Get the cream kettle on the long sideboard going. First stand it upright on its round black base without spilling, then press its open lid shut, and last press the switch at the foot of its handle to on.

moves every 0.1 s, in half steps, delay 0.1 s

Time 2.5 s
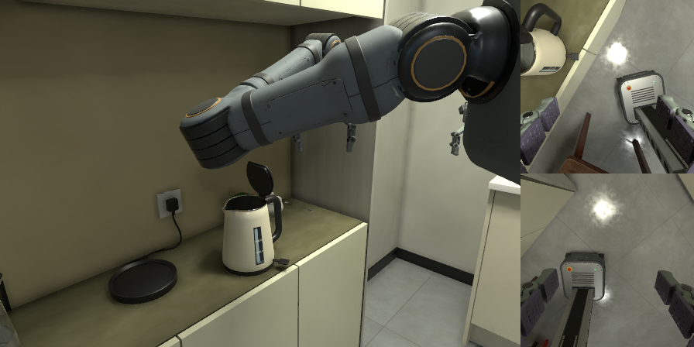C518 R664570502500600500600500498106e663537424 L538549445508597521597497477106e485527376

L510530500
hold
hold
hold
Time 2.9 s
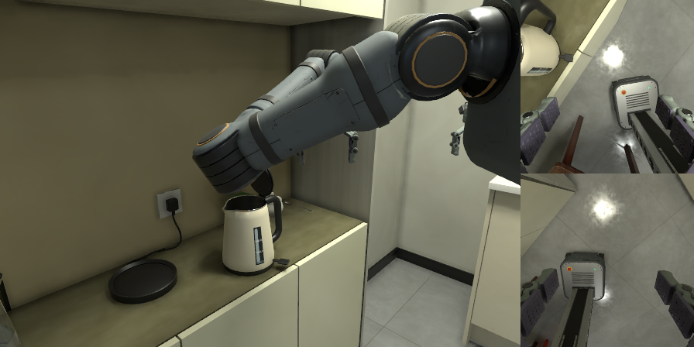C518 R664570502500600500600500498106e663537424 L540557447510597522598494483106e489535375

L499498496
hold
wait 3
L500496493
hold
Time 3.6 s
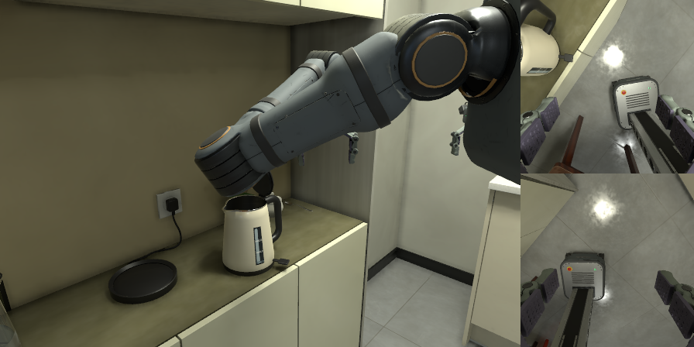C518 R664570502500600500600500498106e663537424 L540557447510597522598494483106e489536375

hold
hold
hold
L496514508507496507494
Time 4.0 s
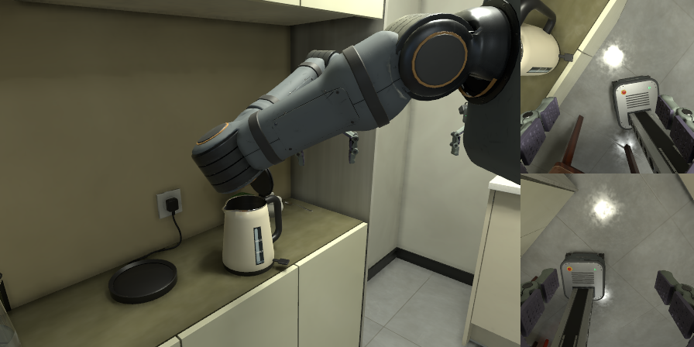C518 R664570502500600500600500498106e663537424 L540557447510597522598494483106e488534375

L489530522515494514486
L483550539520490522500
L478562549524488527479
L476572553526486533500
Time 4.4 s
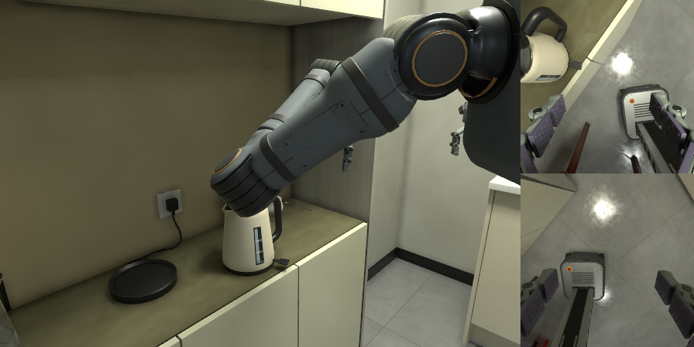C518 R664570502500600500600500498106e663537424 L538563451502595530599502486089e495544375

L476574553527484535491
L475576552528484537500
L472576551528484537486
L469582556528484537500
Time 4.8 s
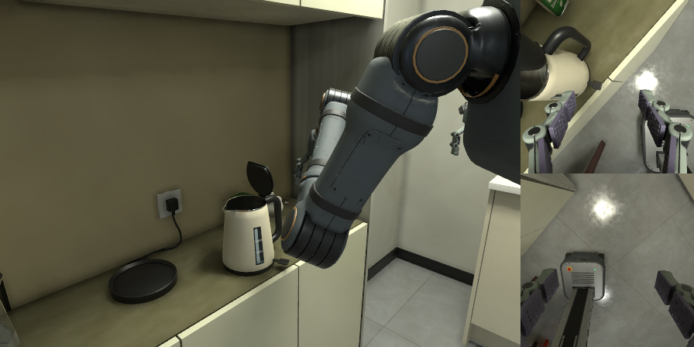C518 R664570502500600500600500498106e663537424 L534575461483589543598521496073e521566371

L466586563528486537500
L465586566526488533500
L465584566523490530500
L466582563520492525500
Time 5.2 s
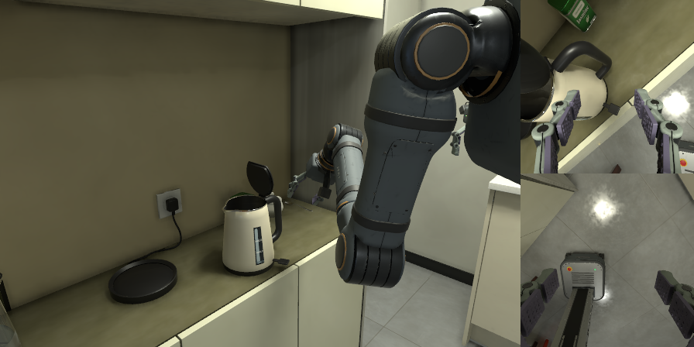C518 R664570502500600500600500498106e663537424 L529589472463577553592538508064e542573366

L468580562518492522500
L472568554514494517500
L477554543512496514500
L485534528
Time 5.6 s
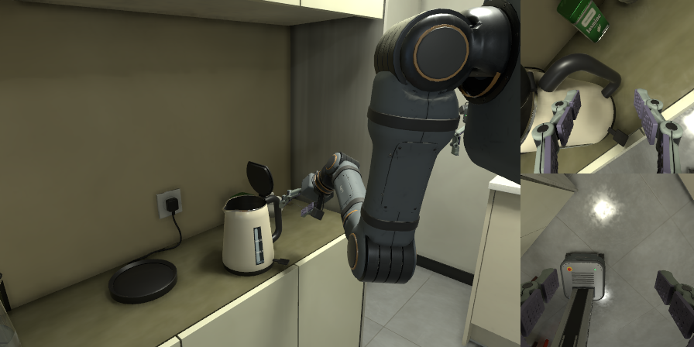C518 R664570502500600500600500498106e663537424 L523602482452567557586548516064e548574368

hold
hold
hold
hold
hold
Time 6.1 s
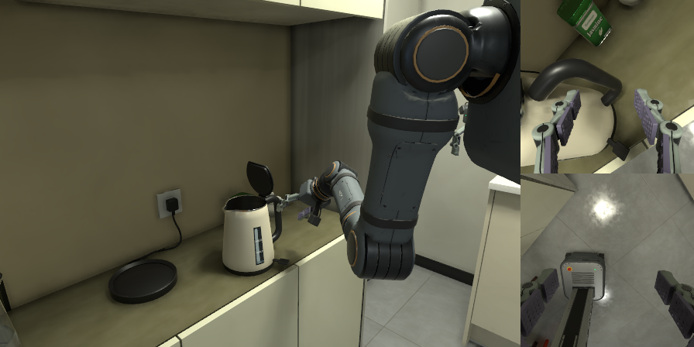C518 R664570502500600500600500498106e663537424 L522605485451565558585549518064e548574370

hold
hold
L500498500
hold
L500498500
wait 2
L486512512
L474528526
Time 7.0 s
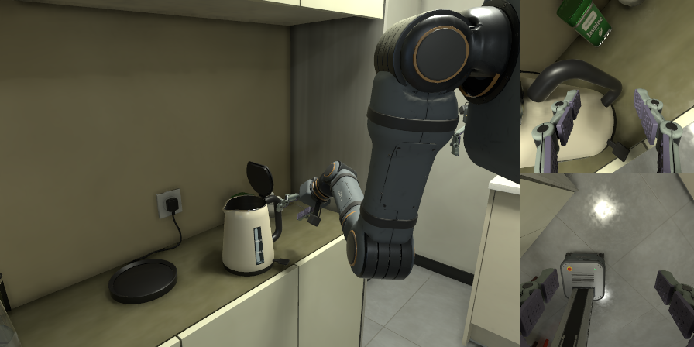C518 R664570502500600500600500498106e663537424 L522605485451564558585549518064e548574370

L462542536
L458546541
L461544539
L465536534
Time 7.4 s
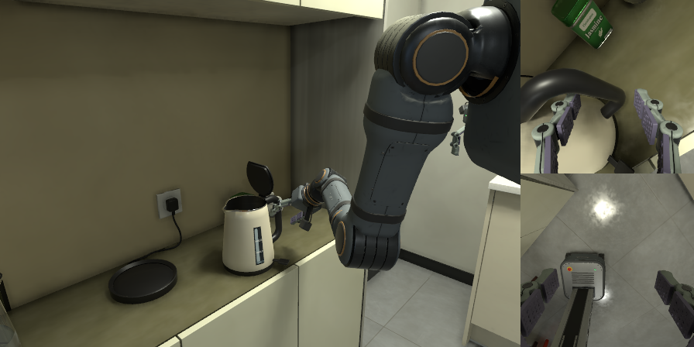C518 R664570502500600500600500498106e663537424 L516612492450565558585549518064e544572375

L472530527
L477524523
L486516515
hold
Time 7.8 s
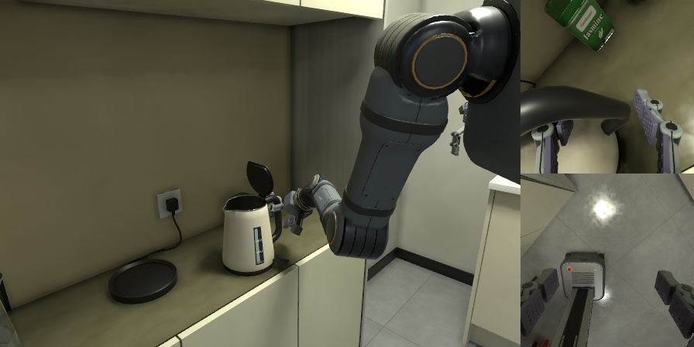C518 R664570502500600500600500498106e663537424 L512617496450564558585549518064e542571381

hold
L500498497500500500483
hold
hold
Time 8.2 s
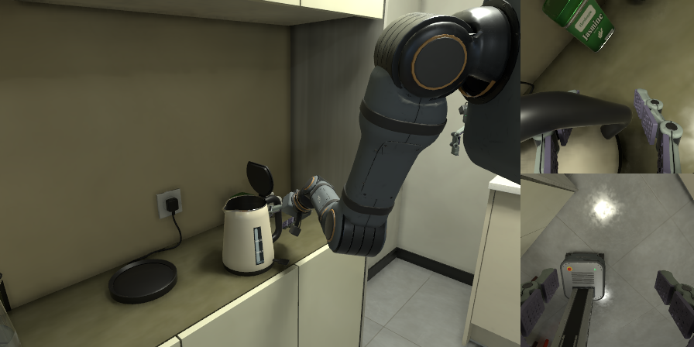C518 R664570502500600500600500498106e663537424 L511618497451565558585549518063e541570383

hold
hold
hold
hold
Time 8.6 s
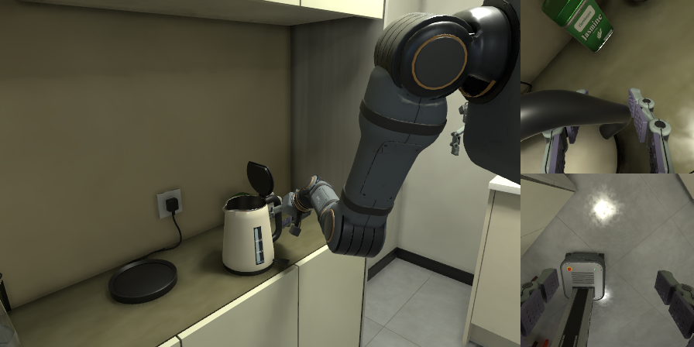C518 R664570502500600500600500498106e663537424 L511618497452565559586548518050e541570382

hold
L495482496
L487464495499498506500
L473440492
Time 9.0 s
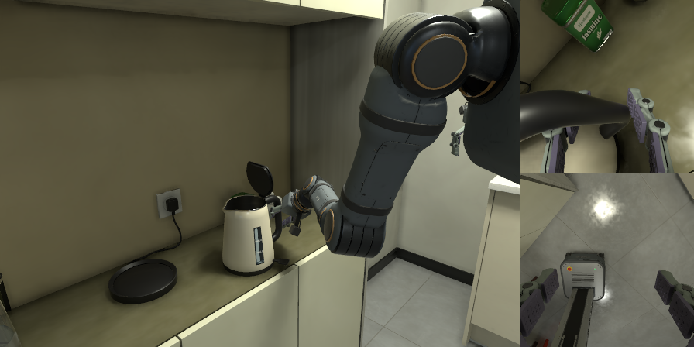C518 R664570502500600500600500498106e663537424 L511618497452565559586547518049e541570382

L456418489497496507500
L435416480494494509500
L417418472492492510500
L398440466494490509500
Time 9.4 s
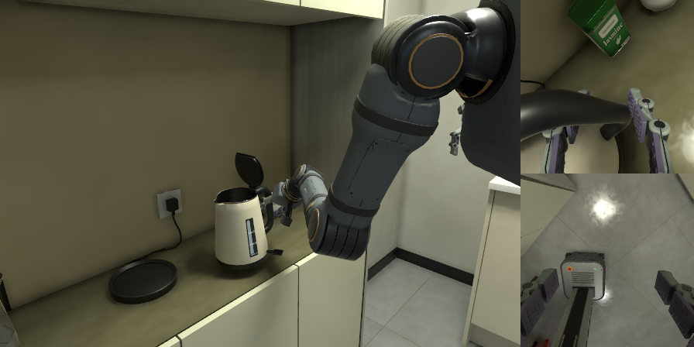C518 R664570502500600500600500498106e663537424 L503608496452565559587544521049e534569380

L384460466492488510500
L374480463491486509500
L372486463491484509500
L373486462491484509500
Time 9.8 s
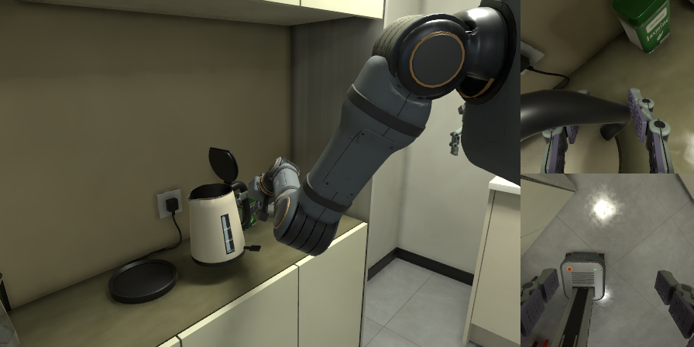C518 R664570502500600500600500498106e663537424 L486604492450565557586544526049e519564377

L373486462491486509500
L375486461491486509500
L372486460491486509500
L372486460490484510500
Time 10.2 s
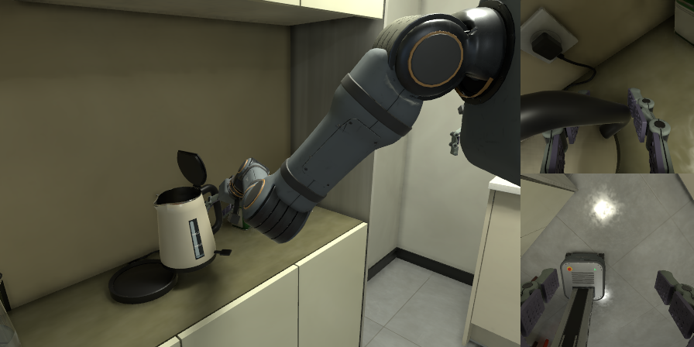C518 R664570502500600500600500498106e663537424 L462604486446566552584542534049e507557376

L375488461490484510500
L386490463490486510500
L400494465490488507500
L423504471
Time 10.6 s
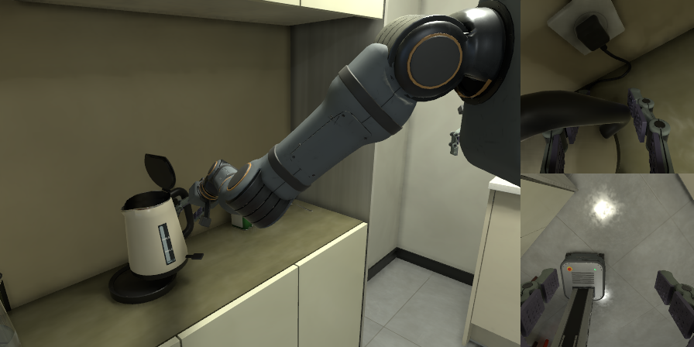C518 R664570502500600500600500498106e663537424 L443604482442566548581542540049e501550377

L450512477
L477512484
hold
hold
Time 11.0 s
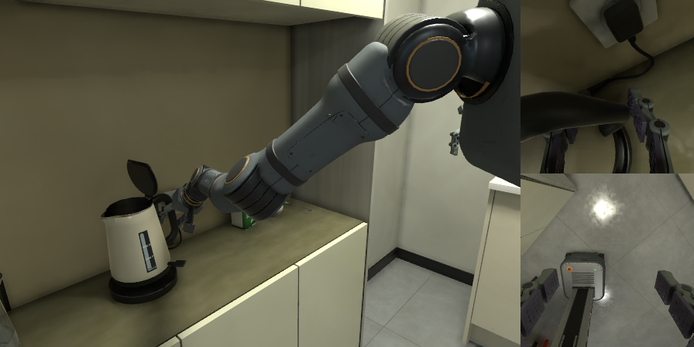C518 R664570502500600500600500498106e663537424 L432608479441567545580542542049e500548381

hold
hold
L504488492490500510500
L504488492488500511500
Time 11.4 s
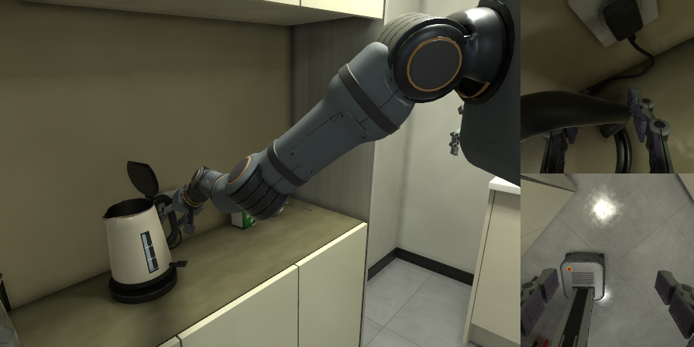C518 R664570502500600500600500498106e663537424 L432608479441567545580543542049e500549381

L505488494485500510500
L505486494487500509500
hold
L507488493
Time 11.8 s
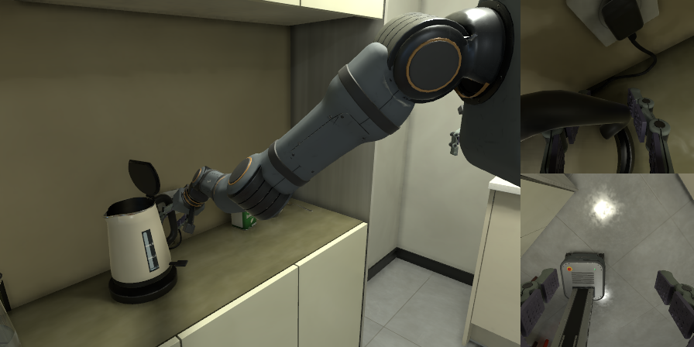C518 R664570502500600500600500498106e663537424 L431608479439567543579545541049e501549382

L507488493490500507500
hold
L505486494489500508500
hold
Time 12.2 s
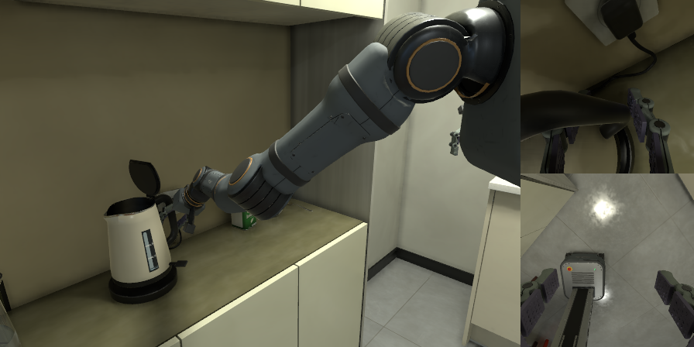C518 R664570502500600500600500498106e663537424 L432608479439567543579546541049e501549382

hold
hold
L507498493493500507500
L507510493494500509500
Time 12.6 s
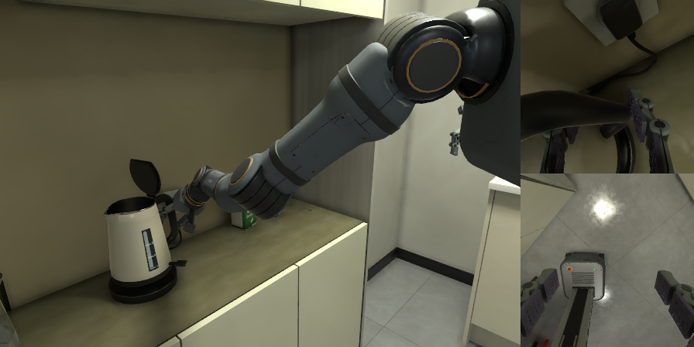C518 R664570502500600500600500498106e663537424 L432608479439567542579547541049e502549383

L507518493
L507518493
L508512494491500509500
L507508493
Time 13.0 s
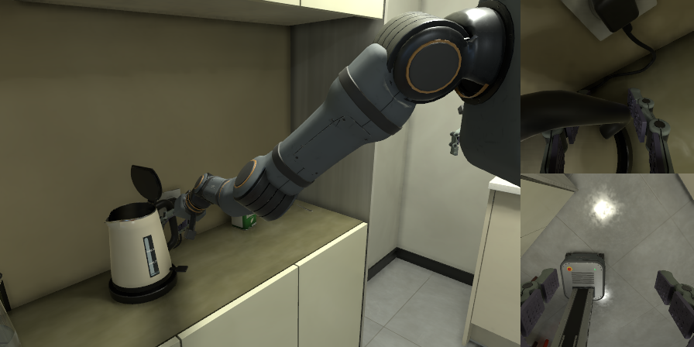C518 R664570502500600500600500498106e663537424 L432613479438566543578547541049e503550384

L507504493
L507502493
hold
hold
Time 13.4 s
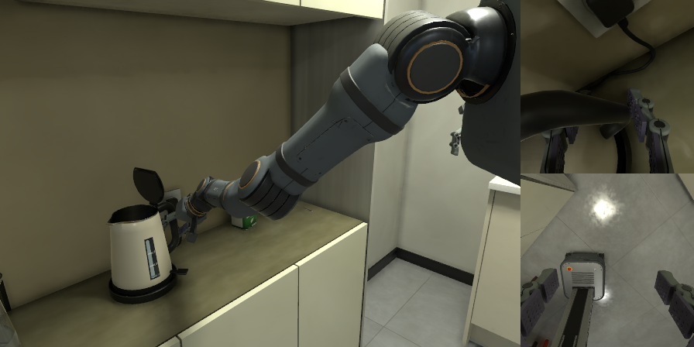C518 R664570502500600500600500498106e663537424 L432614479437565543577549540049e505551386

hold
L501500492
hold
hold
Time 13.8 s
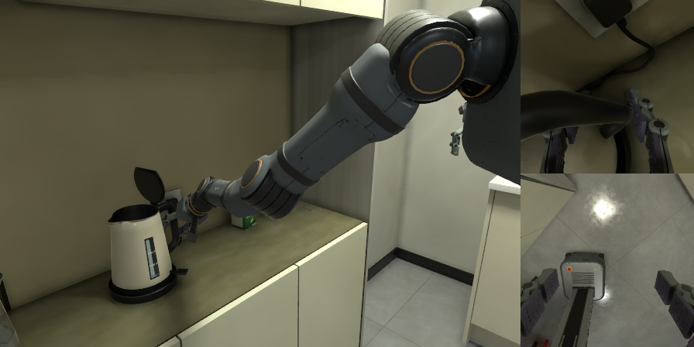C518 R664570502500600500600500498106e663537424 L432614480437565542577549540049e505551387

hold
L504490495492500506500
hold
hold
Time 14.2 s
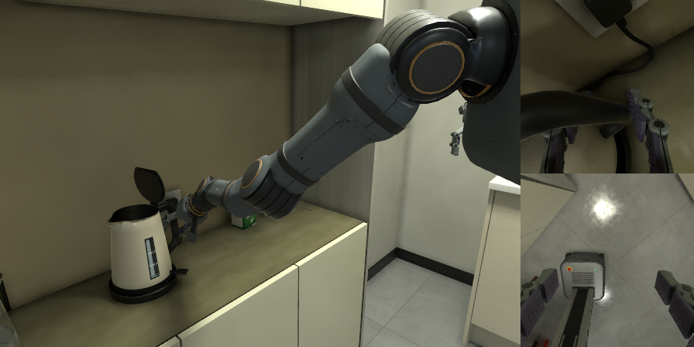C518 R664570502500600500600500498106e663537424 L432615480437565542577549540048e505551387

hold
hold
hold
L507488495492500506500
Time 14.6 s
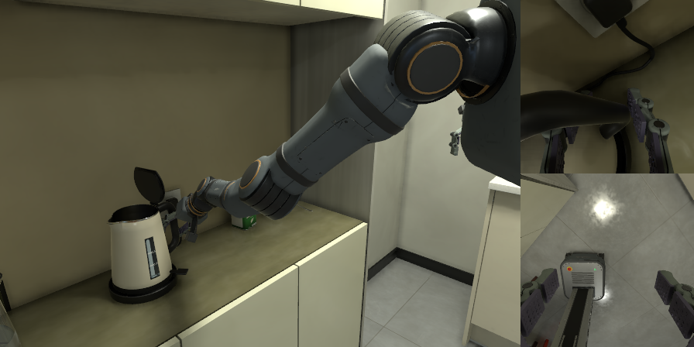C518 R664570502500600500600500498106e663537424 L432615480437565542577549540048e505551386

hold
hold
hold
L507488495492500506500
